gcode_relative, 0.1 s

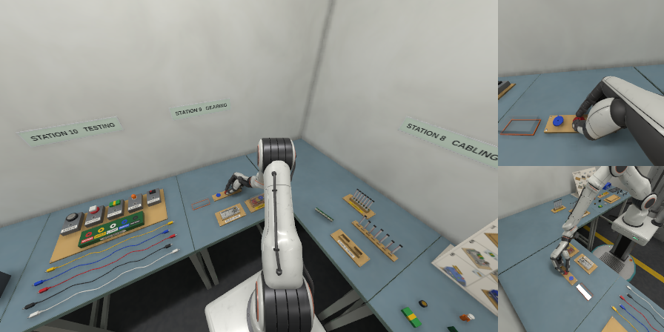R 705 -111 32, 19 63 -76, 96 -28 2, 0, tips 21 51 177, 23 81 179, 9 62 99, -14 58 88, -30 57 79. Camera 17 114 837, 67 -37 -64, -48 -88 0

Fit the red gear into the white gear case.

G91 G1 X0.0 Y0.1 Z3.2
